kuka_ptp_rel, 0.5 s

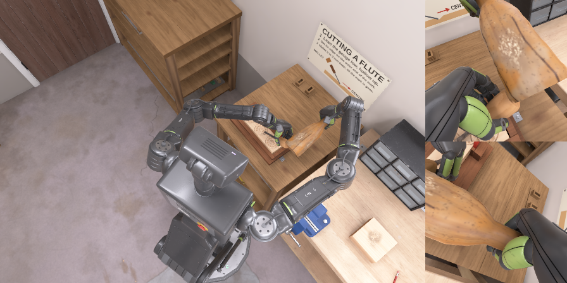R joints 98 25 -104 47 114 -74 -48, 627 -222 1039, -11 -32 -94, 39 86 -33, 0, tips 13 48 120, 21 45 123, 3 46 122, -13 47 122, -27 49 108. L joints 62 16 -68 94 56 -66 56, 482 -96 982, -26 -36 -89, -91 40 11, 32, tips 13 -21 124, 21 -68 126, 4 -67 125, -12 -64 121, -27 -65 109. Torso joints 479. Base. Camera -173 -203 2278, 33 26 -91, 59 -81 -2

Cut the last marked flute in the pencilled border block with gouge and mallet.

R: PTP_REL {A1 2.98, A2 -0.45, A3 3.20, A4 -16.13, A5 -0.68, A6 -21.96, A7 -23.70}
R: GRIP(0.3)
R: SET_thumb({thumb_x -6.0, thumb_y 2.2, thumb_z -1.7})
R: SET_index({index_x -0.3, index_y 5.6, index_z 6.6})
L: PTP_REL {A1 -0.03, A2 -0.05, A3 0.02, A4 -0.35, A5 0.12, A6 0.19, A7 -0.27}
L: GRIP(17.0)
SET_base({forward 0.1, left 0.1, turn_left -0.05})
